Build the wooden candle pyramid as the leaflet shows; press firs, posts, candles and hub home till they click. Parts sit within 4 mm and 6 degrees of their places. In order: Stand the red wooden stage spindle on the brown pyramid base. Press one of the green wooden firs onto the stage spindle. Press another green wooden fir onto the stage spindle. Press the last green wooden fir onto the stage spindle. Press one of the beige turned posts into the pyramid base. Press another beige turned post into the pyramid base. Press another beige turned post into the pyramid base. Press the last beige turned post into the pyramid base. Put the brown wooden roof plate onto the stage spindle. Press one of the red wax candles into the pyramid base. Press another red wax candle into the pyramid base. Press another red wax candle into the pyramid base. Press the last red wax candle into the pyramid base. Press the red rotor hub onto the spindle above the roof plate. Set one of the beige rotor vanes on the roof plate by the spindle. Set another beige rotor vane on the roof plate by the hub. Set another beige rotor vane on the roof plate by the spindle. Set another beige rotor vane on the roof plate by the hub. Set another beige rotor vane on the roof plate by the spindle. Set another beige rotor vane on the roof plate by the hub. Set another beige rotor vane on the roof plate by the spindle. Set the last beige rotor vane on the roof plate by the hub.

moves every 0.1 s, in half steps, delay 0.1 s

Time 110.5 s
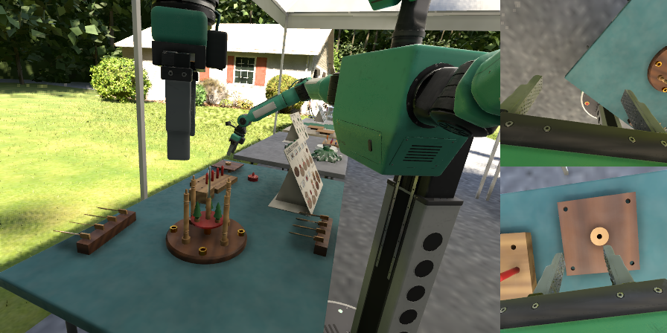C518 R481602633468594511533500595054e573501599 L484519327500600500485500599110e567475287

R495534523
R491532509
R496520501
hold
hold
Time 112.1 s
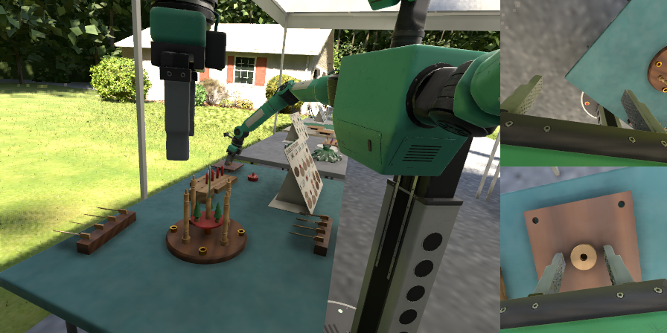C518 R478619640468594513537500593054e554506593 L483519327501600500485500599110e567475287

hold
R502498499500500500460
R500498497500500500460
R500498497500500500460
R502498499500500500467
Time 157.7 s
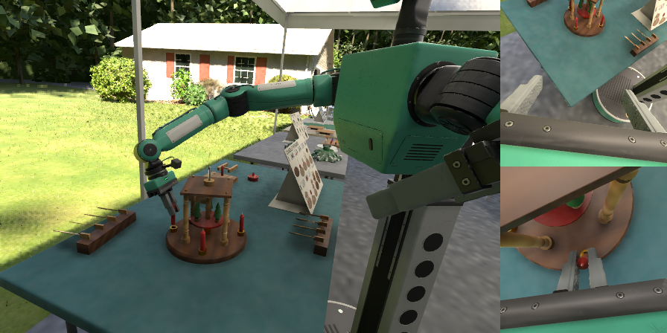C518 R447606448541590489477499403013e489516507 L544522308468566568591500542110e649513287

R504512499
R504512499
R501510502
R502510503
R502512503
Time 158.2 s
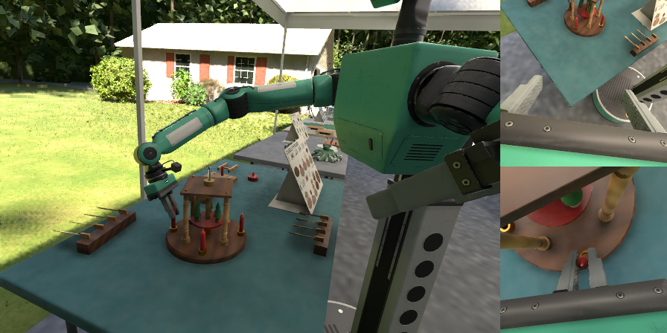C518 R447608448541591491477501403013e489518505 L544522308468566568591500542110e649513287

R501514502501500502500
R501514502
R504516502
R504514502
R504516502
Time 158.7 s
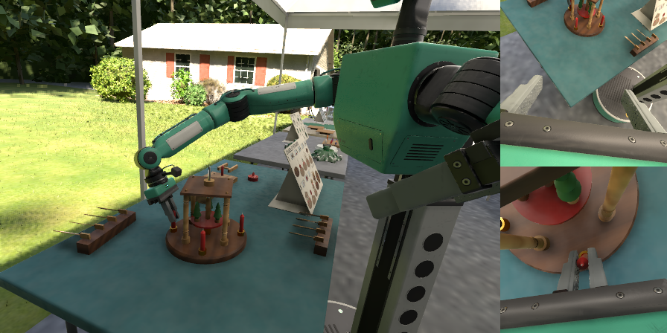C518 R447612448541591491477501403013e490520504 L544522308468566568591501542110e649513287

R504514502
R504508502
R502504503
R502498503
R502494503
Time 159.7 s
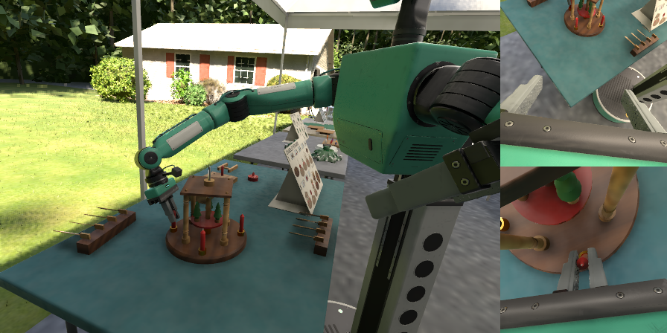C518 R447612448541591491477501403013e490520505 L544522308468566568591500542110e649513287

hold
hold
hold
R501496502
R493480505e495486493
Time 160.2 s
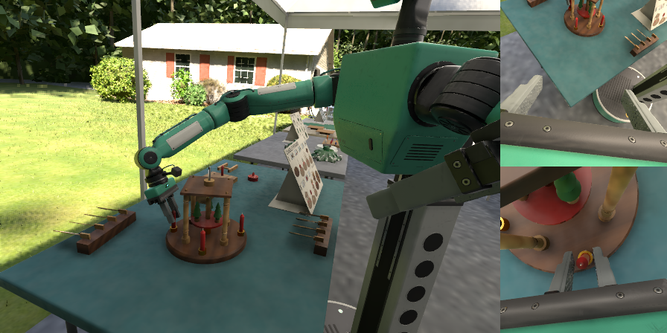C518 R447612448541591491477501403027e490520505 L544522308468566568591501542110e649513287

R485460506
R477446506
R478442511500500500504
R485452523500504500500
R495466538498510501500
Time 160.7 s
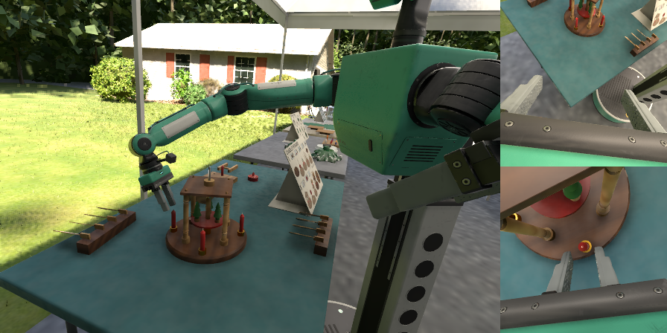C518 R442600449540591491476501403031e489514505 L544522308468566568591501542110e649514287

R508480563500518500500e507474569
R519486585500528500500e514472596
R524492599500534500500e521480608
R525494600499536498500e531484608
R528496601499540498500e537486607
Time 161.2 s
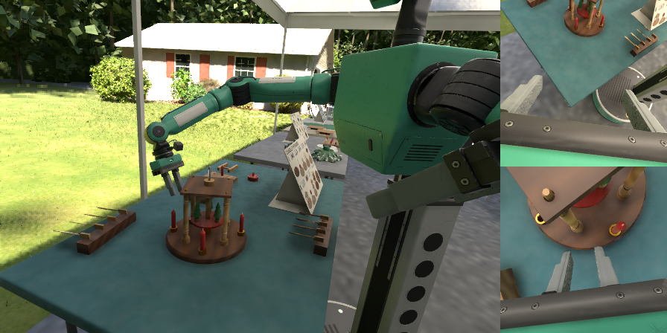C518 R445596469537591482454501411031e491507527 L544523308468566568591501542110e649514287

R528496598500542500500e544488604
R529500600500544500500e552490600
R529500600500548500500e558488596
R531500598499552498500e566488593
R532498600499556498500e571488589
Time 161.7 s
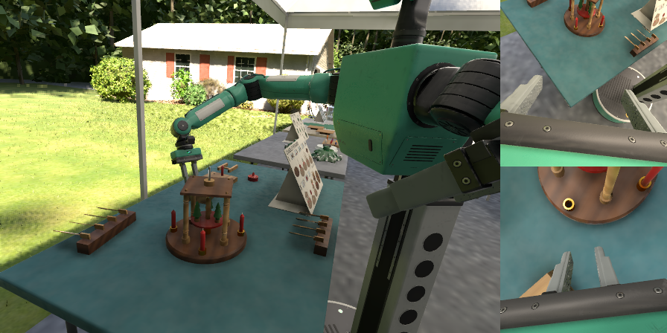C518 R453596496526591468421500438031e505503556 L544522308468566568591500542110e649514287

R532498597500560500500e578488585
R532498597500562500500e584490580
R532496600500562500500
R531498598500560500500
R529496600500556500500
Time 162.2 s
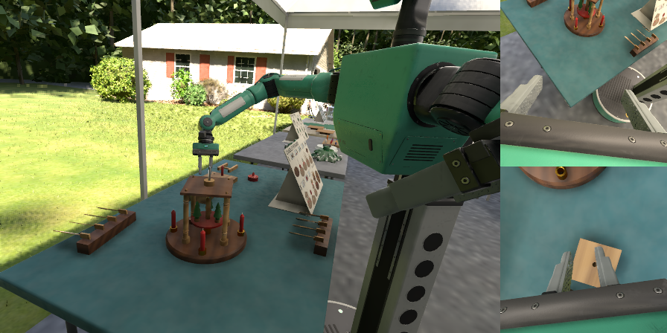C518 R462596523504591458400500491031e528499580 L544522308468566568591501542110e649514287

R529496600500552500500
R528496601500548500500
R527496603500546500500
R527496603500544500500
R528496605500542500500
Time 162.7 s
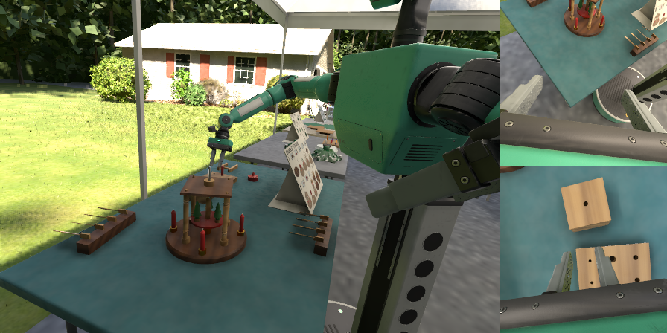C518 R469595550484591461407500538031e553500593 L544522308468566568591501542110e649513287

R525496605500538500500
R525498605500536500500
R525500605500536500500
R524500603500534500500
R521502598500532500500e537504503
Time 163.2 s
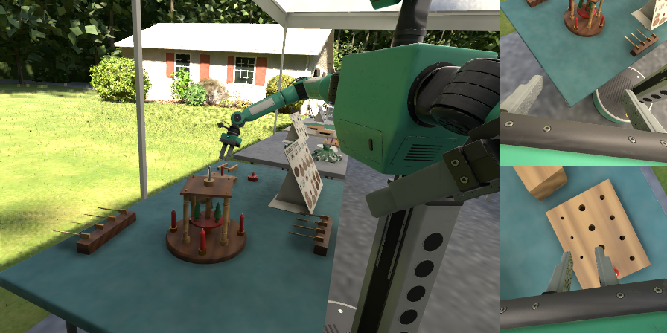C518 R476595579471590469427500568031e571500598 L544522308468566568591501542110e649513287

R518506588500528500500e528506502
R511512561502520499500e509504499
R502520533502512499500
R491530509
R492534496
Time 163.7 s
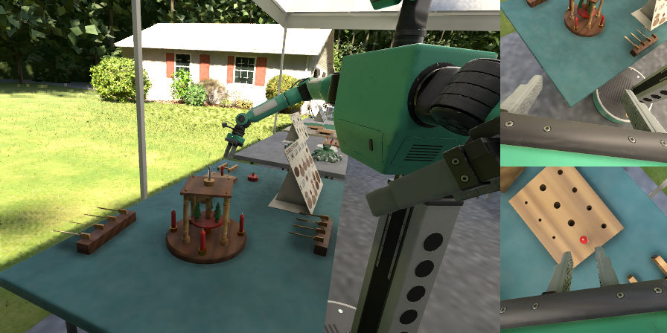C518 R479599596466591475441501581031e575500599 L544522308468567568591501542110e648514286

R495520493
hold
hold
hold
hold
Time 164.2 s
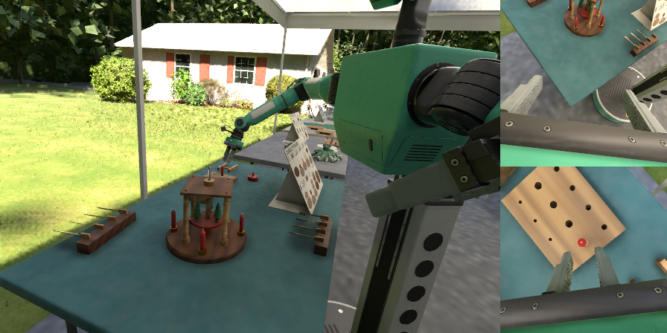C518 R478603595466591475441500581031e571500598 L544522308468566568591501542110e649514287

hold
R500498497
R499498496
hold
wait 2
R498512497500500503500
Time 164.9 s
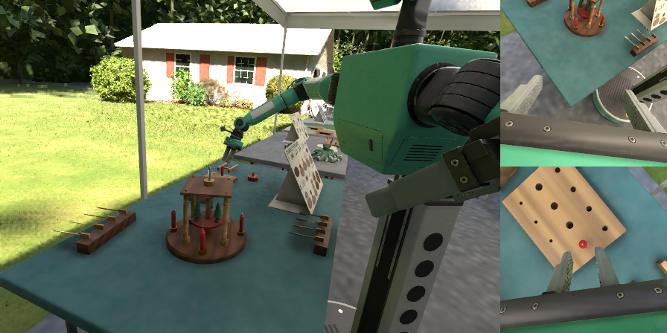C518 R477603594466591475441500581031e571500598 L544522308468567568591501542110e649514287

R495526493500502503500
R490536490
R489538488
R489536488
R491532491
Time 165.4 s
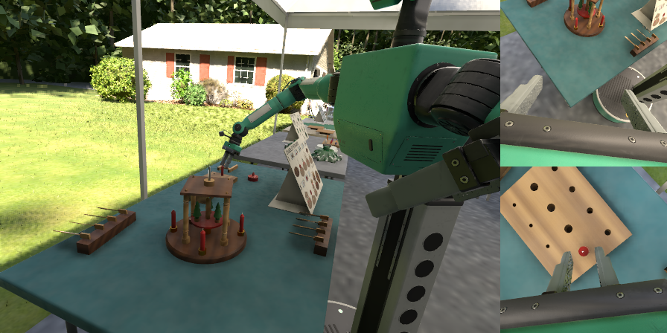C518 R475610593465590475442500581031e564501597 L544522308468567568591501542110e649514287

R493524493
R494518495e484512492
hold
R502502499
hold
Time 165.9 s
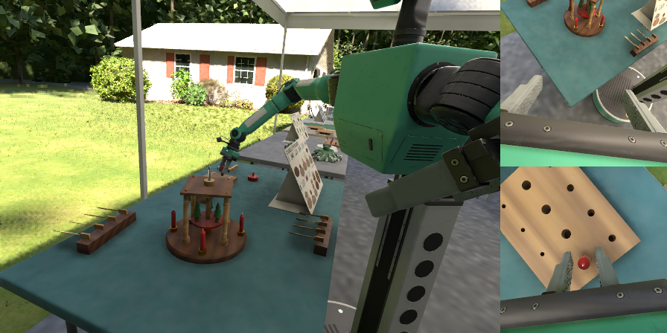C518 R473617591465591476442500581031e558503595 L544522308468567568591501542110e649513287

R502498499500500500469
hold
hold
hold
hold
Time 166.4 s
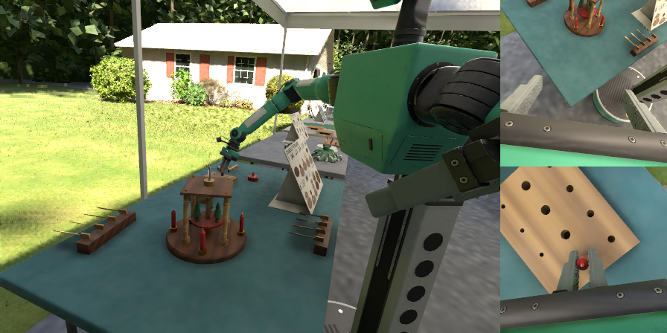C518 R472617591465590476442499581013e558503595 L544522308468567568591501542110e649513287

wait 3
R503498500
hold
hold
R503480500
R504462502
R503454500
R502456496
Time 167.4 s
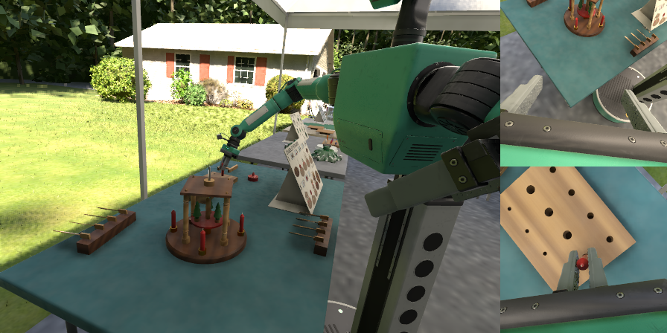C518 R473612591465590475442500581013e561502596 L544522308468567568591501542110e649513287

R501460477501494502500
R501464457501488502500
R503470429500482500500
R505472408500476500500
R505476396500470500500
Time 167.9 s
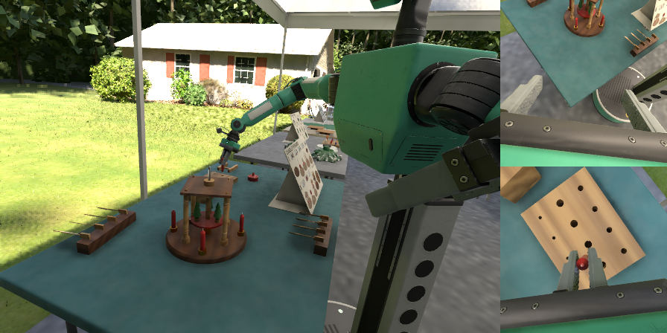C518 R473603579468591473434499575013e567500598 L544522308468567568591501542110e649513287

R505480393497464500500
R505486393497456500500
R504490392498450501500
R504494392500454500500
R502498393500464500500e442502485
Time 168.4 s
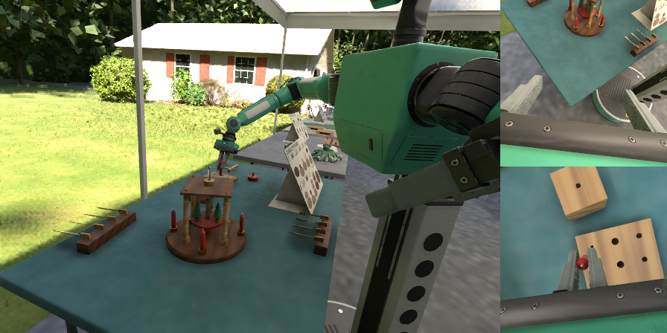C518 R474599550480590462410499544013e561501596 L544522308468567568591501542110e649513287

R503500394497472500500
R502498396498476501500
R505500396500480500500
R502498396500482500500
R503500397500482500500e435504468
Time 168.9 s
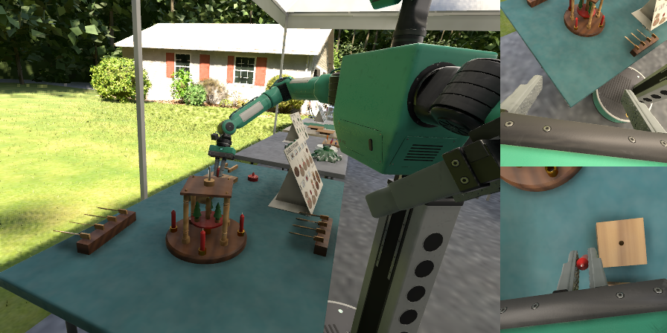C518 R474599522490590458402499521013e546502591 L544522308468566568591501542110e649513287

R503500397500484500500e432500463
R502498396497486500500e430504457
R503500397497486500500
R504502399500484500500
R504504402500486500500
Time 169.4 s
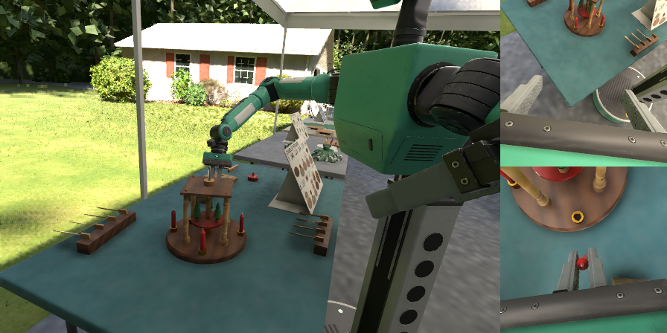C518 R474600493497590457400500506013e528504580 L544522308468566568591500542110e649513287

R503508414498488501500e440506447
R502512434498492501500e453506455
R502518464500496500500
R504524488500498500500
R503518500
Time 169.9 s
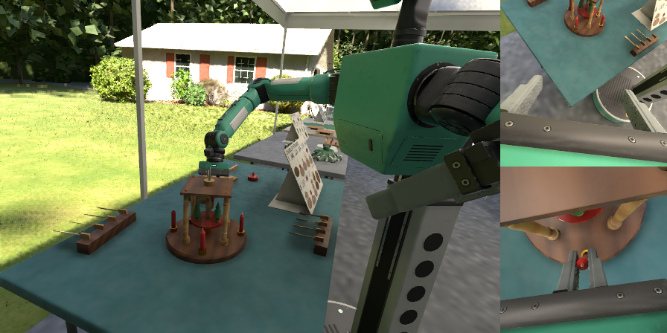C518 R474604475501590457400500498013e514507568 L544523307468566568591500542110e649514287

hold
hold
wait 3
R500498503
hold
hold
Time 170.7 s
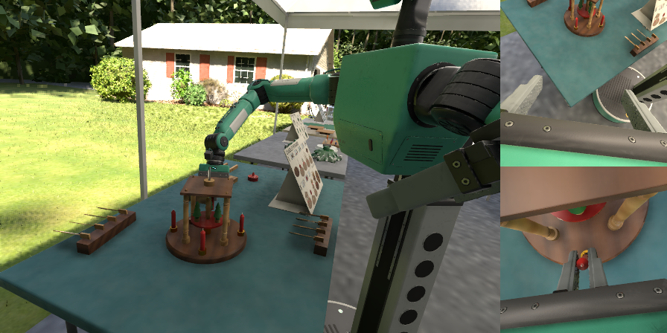C518 R474605475501590457400500498013e514508567 L544522308468566568591501542110e649514287

hold
R503508500
R502516499
R502516499
R501514502
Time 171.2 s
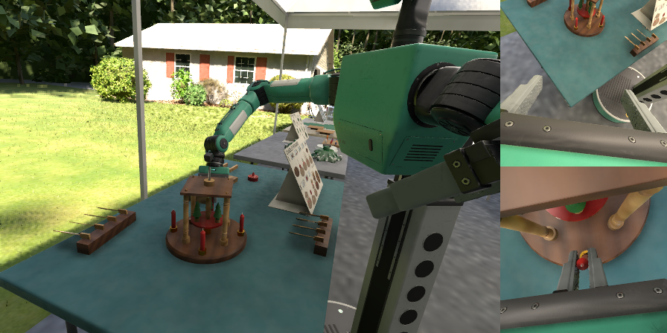C518 R474608475501590457400500498013e514509566 L544522308468566568591501542110e649514287

R502512503
R501512502498500501500
R501514502
R501518502
R503518500
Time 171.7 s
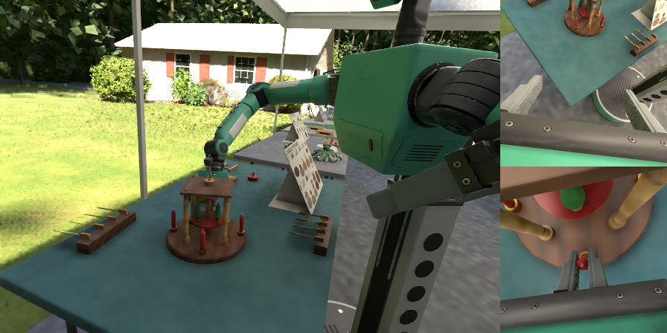C518 R474612475501590456400500498013e513511566 L544522308468566568591501542110e649514287

R502516499
R502514499
hold
R503510500500500500500
R501504502
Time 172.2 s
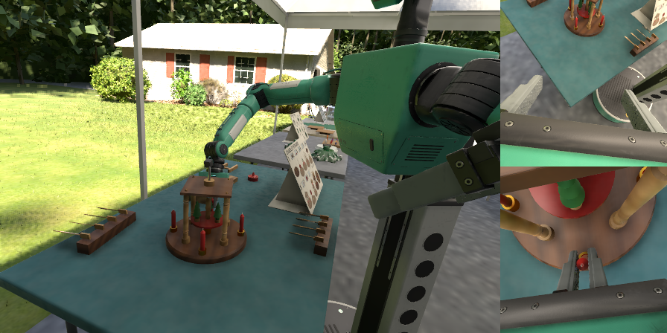C518 R474613475500590457400499498013e513512565 L544522308468566568591501542110e649513287

R502498503
R502494503
R502492503
hold
hold
R502494503
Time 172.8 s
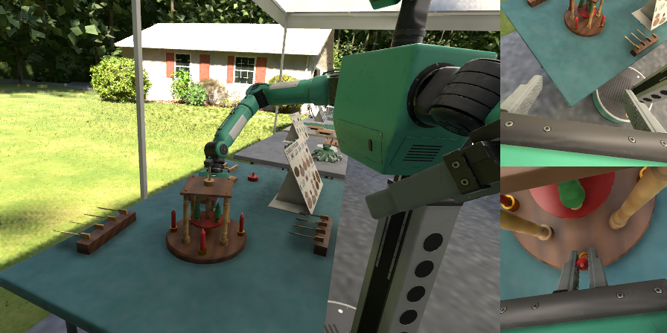C518 R474613475500590457400499498013e513512565 L544522308468566568591500542110e649514287

R502496503500500500514
hold
hold
hold
R501496502
R500480510e502484506
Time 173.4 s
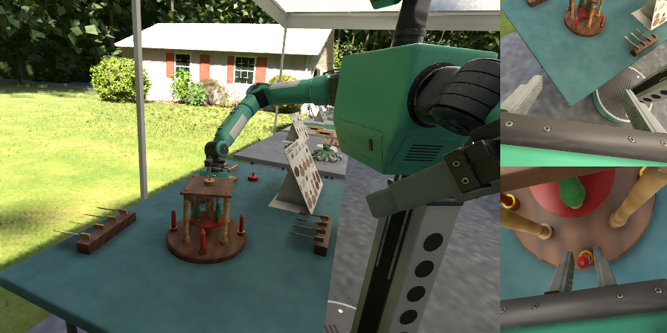C518 R474612476500590457400499498027e513512565 L544522308468566568591501542110e649514287

R501460522
R503446528
R505442531500498500507
R506448543501494502500
R513458557504488499500
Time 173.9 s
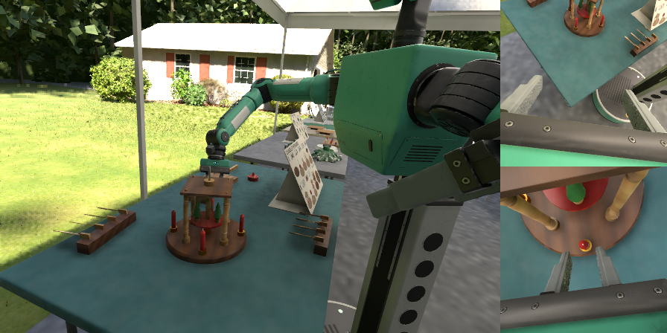C518 R474600482500590457400499497034e518506571 L544522308468566568591501542110e649514287

R524470579510474500500e540476535
R534480596514460502500
R538492605518454504500
R539502607518452504500
R539508607513460505500
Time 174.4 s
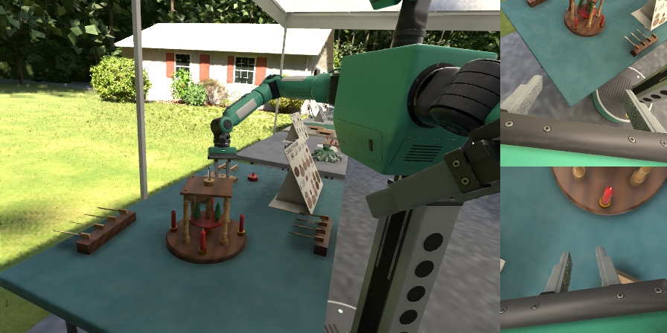C518 R482595505510595469406499466034e530501582 L544522308468566568591501542110e649514287

R537508607510472503500e563492536
R537510607507480503500e566494534
R534510606507486503500e569498532
R534508603504490502500e570500529
R533506602504492502500
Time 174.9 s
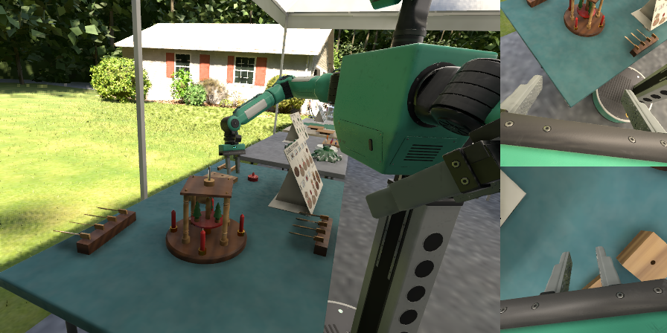C518 R492597534513597479416499446034e549500592 L544522308468566568591500542110e649514287

R533508604504492502500
R534508606503494500500
R533508602503496500500
R533508602503496500500
R533508602501496502500
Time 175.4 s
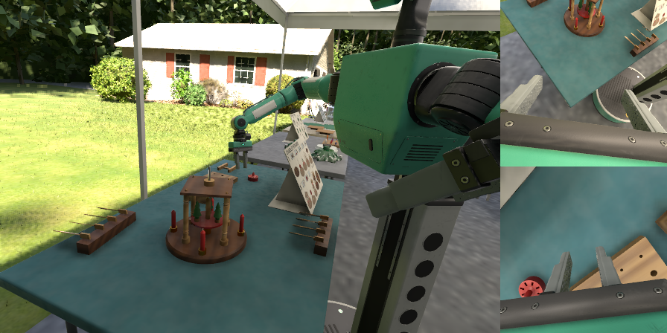C518 R501600562513597482419500441034e567500598 L544522308468566568591501542110e649513287

R532508603501496502500
R534508603
R533510602502498499500e536502502
R531512598501498502500e529506499
R529514590501498502500
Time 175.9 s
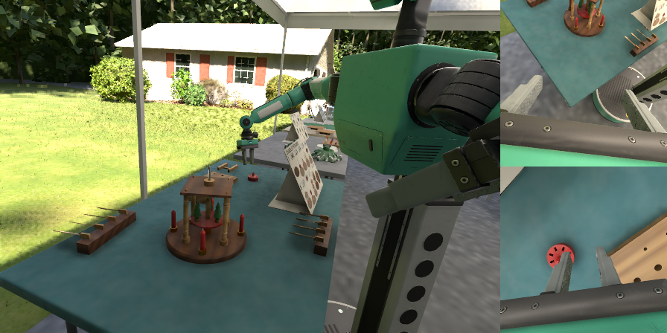C518 R509603590513598482421500439034e579499599 L544522308468566568591501542110e648514286

R525518566
R519526540
R512532516
R509534499
R505522494
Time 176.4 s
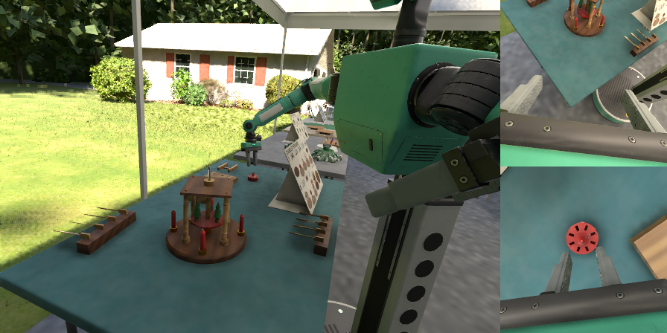C518 R514610602513598483421499439034e580500599 L544522308468567568591501542110e648513286

hold
hold
hold
hold
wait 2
R500500497
